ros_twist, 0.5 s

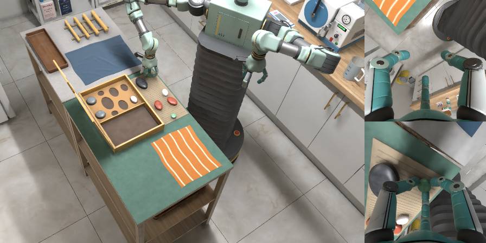R 221 -397 23, 0 0 -100, -86 50 0, 27, tips 0 -22 146, 17 10 146, -18 11 146. L 358 192 422, 0 0 -100, -64 -77 0, 73, tips 0 45 146, 39 -22 146, -39 -22 146. Base. Camera 1543 291 1604, -56 -19 -81, -42 90 9

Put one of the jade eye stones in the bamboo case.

right_twist: {linear: {x: 0.048, y: -0.003, z: 0.100}, angular: {x: 0.01, y: -0.02, z: 0.09}}
right_gripper: {position: 0.011}
right_thumb: {thumb_x: 0.000, thumb_y: -0.001, thumb_z: -0.001}
right_index: {index_x: 0.002, index_y: 0.001, index_z: 0.001}
right_middle: {middle_x: -0.003, middle_y: 0.000, middle_z: 0.001}
left_twist: {linear: {x: -0.001, y: 0.000, z: 0.000}, angular: {x: 0.00, y: 0.00, z: 0.00}}
left_gripper: {position: 0.074}
left_thumb: {thumb_x: 0.000, thumb_y: 0.000, thumb_z: 0.000}
left_index: {index_x: 0.000, index_y: 0.000, index_z: 0.000}
left_middle: {middle_x: 0.000, middle_y: 0.000, middle_z: 0.000}
cmd_vel: {linear: {x: 0.000, y: 0.000}, angular: {z: 0.000}}
